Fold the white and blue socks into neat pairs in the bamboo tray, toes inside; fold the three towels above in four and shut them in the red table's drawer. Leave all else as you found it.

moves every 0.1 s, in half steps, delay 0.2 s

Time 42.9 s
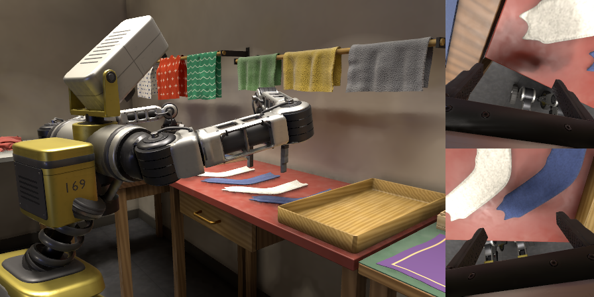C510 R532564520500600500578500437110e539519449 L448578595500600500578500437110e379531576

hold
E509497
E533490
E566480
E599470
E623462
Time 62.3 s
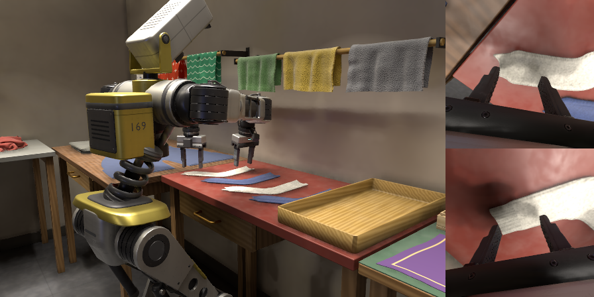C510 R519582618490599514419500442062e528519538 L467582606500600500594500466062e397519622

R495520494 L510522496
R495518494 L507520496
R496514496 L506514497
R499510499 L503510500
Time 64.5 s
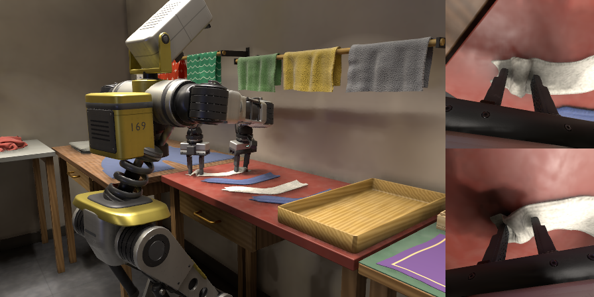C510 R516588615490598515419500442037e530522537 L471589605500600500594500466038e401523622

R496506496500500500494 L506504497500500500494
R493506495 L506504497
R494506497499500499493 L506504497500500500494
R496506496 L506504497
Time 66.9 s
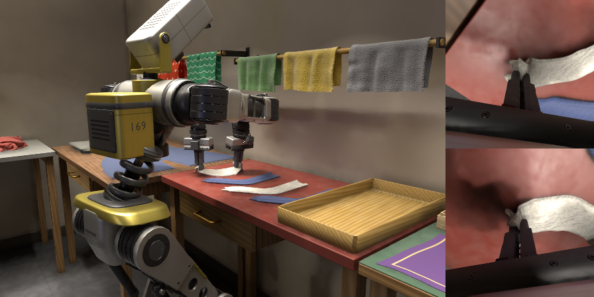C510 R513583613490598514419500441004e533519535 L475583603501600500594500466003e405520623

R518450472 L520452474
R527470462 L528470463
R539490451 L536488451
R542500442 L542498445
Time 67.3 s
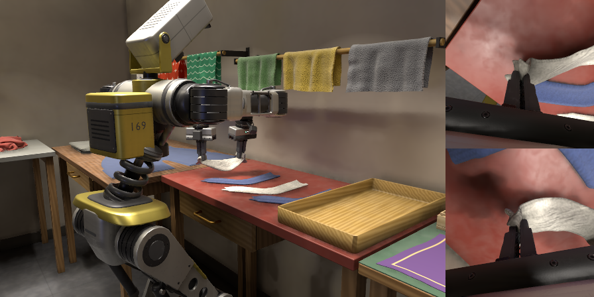C510 R517571607490598515419500442004e542512528 L479571598501600500594500466003e412516623

R544500441 L542500445
R542498442 L542500445
R542498442 L542498445
R542498442 L542498445
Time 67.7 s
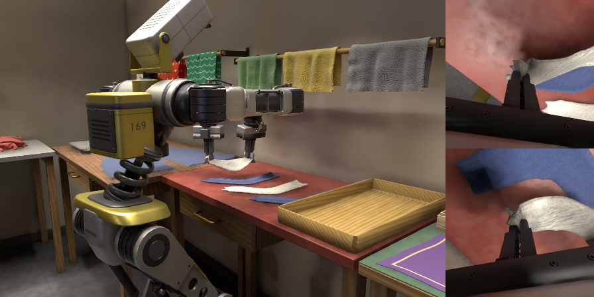C510 R526570595490598515419500442004e553512516 L487570586500600500594500466003e426517621

R544500441 L542498445
R542500442e529490440 L542500445
R542500442 L542500445
R542498442 L540498447
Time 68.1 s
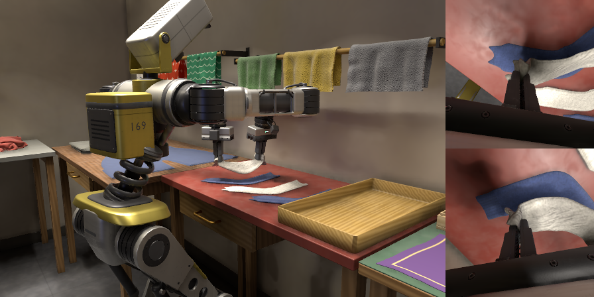C510 R535570583490598515419500442004e560511503 L497570575500600500594500466003e440517617

R542498442 L542498445
R542498442 L541498444
R542500442 L541498444
R541500441 L542498445
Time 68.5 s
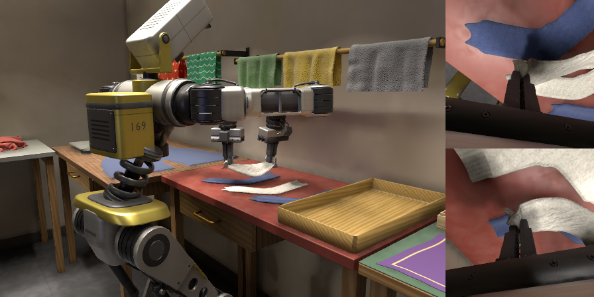C510 R543570572490598515419500442004e564510493 L504570564500600500594500466003e450517611

R541500444 L540500447
R532506452 L530508456
R520514463 L521514464
R517518468 L515518470
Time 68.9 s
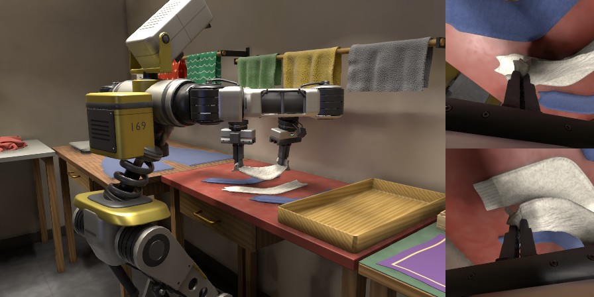C510 R553570558490598515419500442004e566511477 L514570551500600500594500466003e463518601

R515516472 L514516471
R511510482 L509510481
hold
R500502500
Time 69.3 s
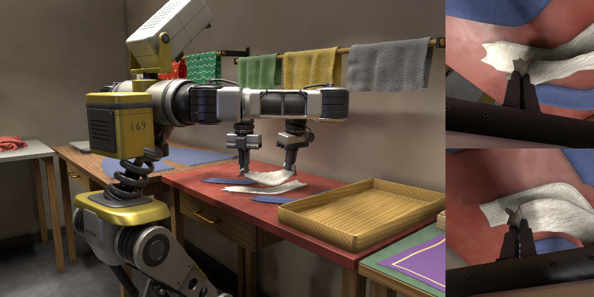C510 R556573551490598514419500442004e566512472 L517573545500600500594500466003e467519596

hold
R500500500
hold
hold
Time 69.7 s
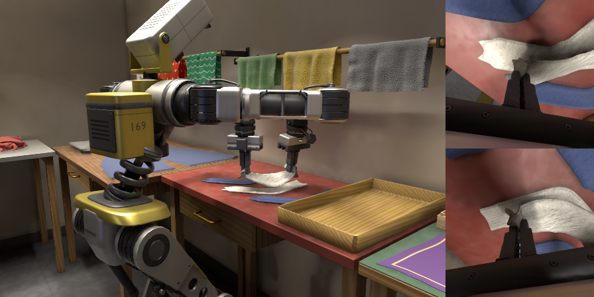C510 R556573551490598514419500442004e566512472 L518573545500600500594500466003e467519596

R500512497 L500514497
R500526494 L499526496
R499534493 L500532494
R499530496 L500530494
R500524500 L500526500
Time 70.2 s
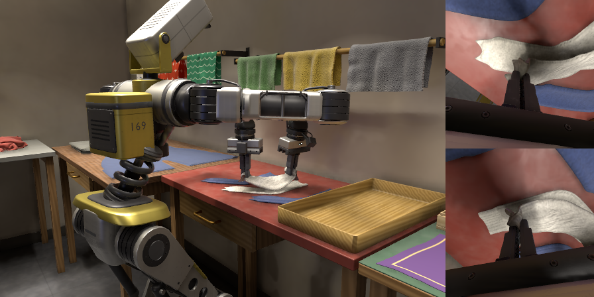C510 R556578550490598514419500442004e566514471 L518578544500600500594500466003e467521595

R500518506 L498518507
R498516510 L498514510
R498514510 L498514510
R500514508 L500516508
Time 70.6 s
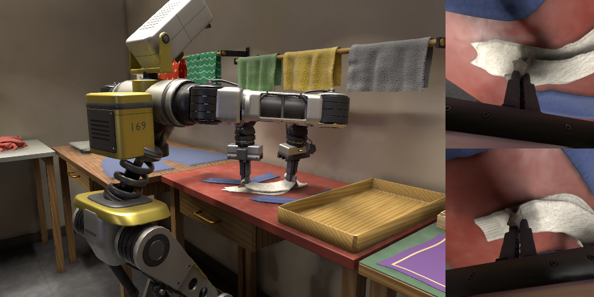C510 R556582551490598514419500442004e566516472 L517582545500600500594500466003e466523596

R500514508 L500516508
R500514511 L498516510
R498514510 L498514510
L500508506
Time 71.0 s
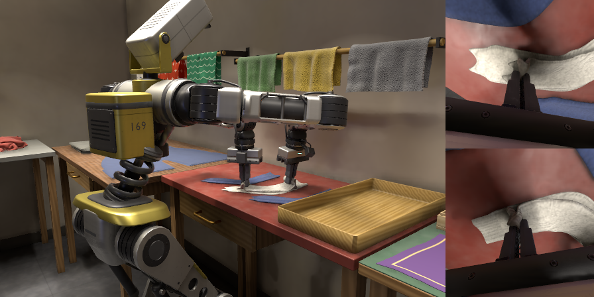C510 R556585553490598514419500442004e566517475 L517585547500600500594500466003e465525596

R501502501
hold
R500500500
R500500500500500500510 L499500501500500500510
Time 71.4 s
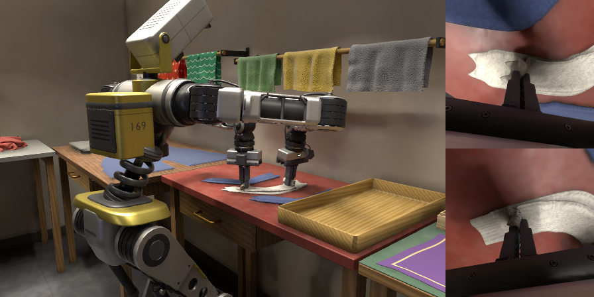C510 R556586554490598514419500442004e566518476 L517586547500600500594500466003e465525597

R503502503500500500506 L496500501500500500507
R505502506500500500506 L494500503500500500506
R507500507 L491502502
R507500505500500500512 L490502504500500500518
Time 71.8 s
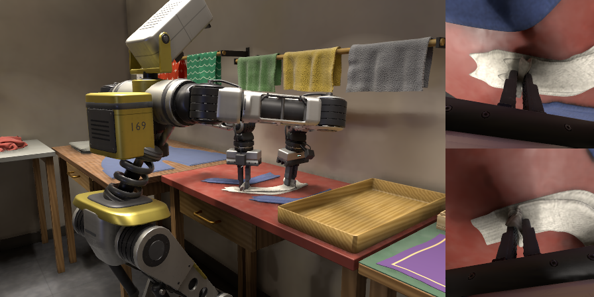C510 R557586555490598514419500442018e566518476 L516586548500600500594500466012e464525597

R505502506e500496508 L491502502
R507502507500500500510e500496508 L491500502499500501510
R507500507e500498508 L491502502
R508500506500500500510e500500506 L490502504500500500510
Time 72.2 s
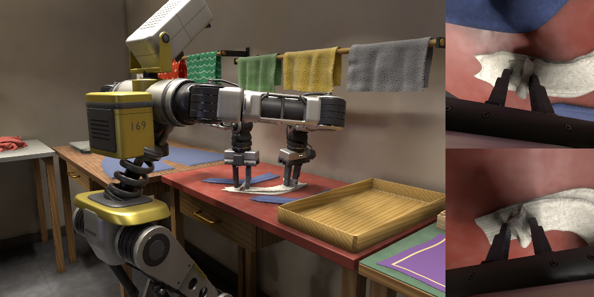C510 R558587556490598514419500442040e566517478 L514587548500600500594500466040e463525599

R508500506e500500506 L491502502
R507502507500500500510e500502508 L493500504500500500510
R507502507e500500508 L493500504
R505500506 L491500502
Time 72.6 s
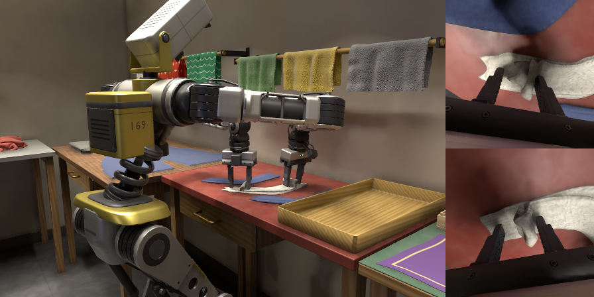C510 R560587557490598514419500441060e566517479 L513587549500600500594500466060e462526600

R503500503 L494502503
hold
L500500500
hold
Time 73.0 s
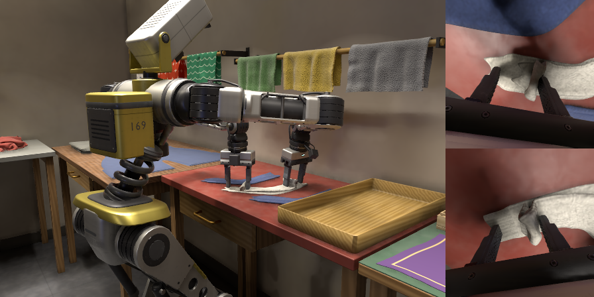C510 R560587558490598514419500442060e565517480 L511587549500600500594500466060e461526601

hold
R504498502 L496498501
R508498506 L491498502
R510496507 L488496505
R510496507 L488496505
R514498509 L486498505
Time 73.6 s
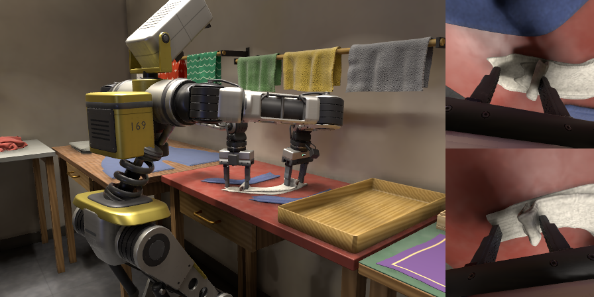C510 R562587559489598514419500441060e565517481 L510587550500600500594500465060e460526602

R516500512 L484500506
R516500512 L484500506
R515500511 L484500506
R515500511 L484500506
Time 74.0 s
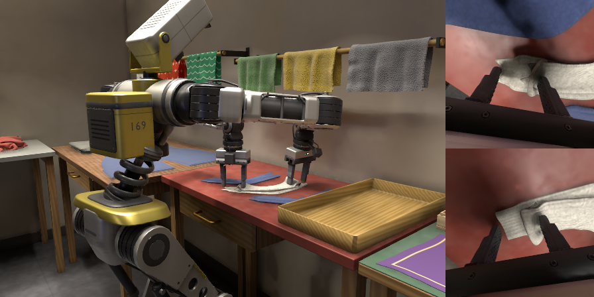C510 R565586561489598514419500441060e565517483 L507586551500600500594500465060e458525604

R516500512 L483500505
R516500512 L484500506
R516500512 L484500506
R516500512 L484500506
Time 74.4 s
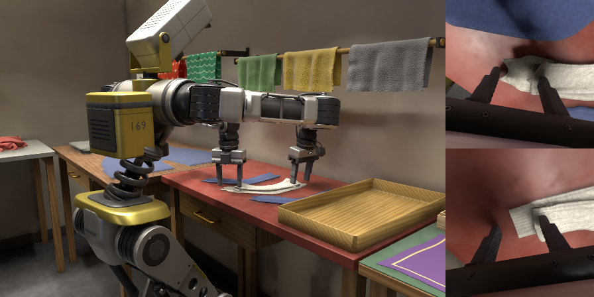C510 R568586564489598514419500442060e565518486 L503586552500600500594500465060e455525606

R516500512 L483500505
R516500512 L484500506
R515500511 L484500506
R510500507
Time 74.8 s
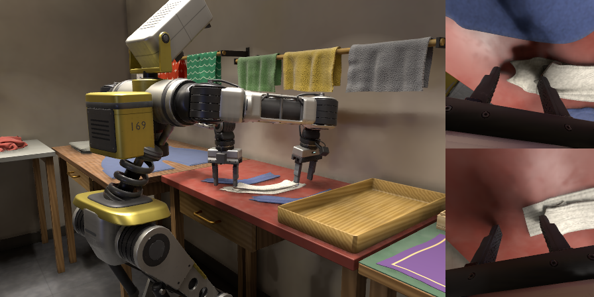C510 R572586566489598514419500442060e564518489 L500586554500600500594500465060e452525608

hold
hold
hold
hold
hold
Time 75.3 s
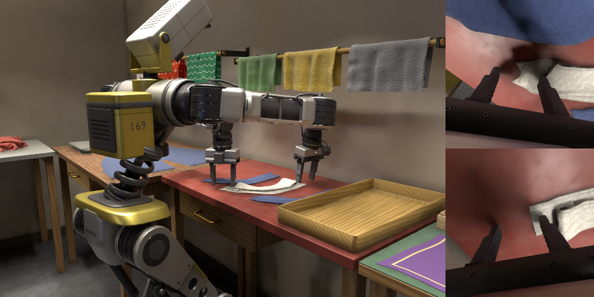C510 R573586567489598514419500441060e564518490 L499586554500600500594500466060e451525609

L497500503500500500485
L496502504
L498506504
L501512501
L501514499
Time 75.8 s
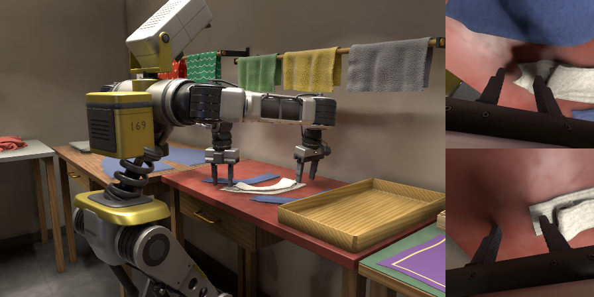C510 R573586567490598514419500442060e564518490 L498587555500600500594500465045e451525609

L501514499500500500494
L501510499
L503506500500500500495
L504506499
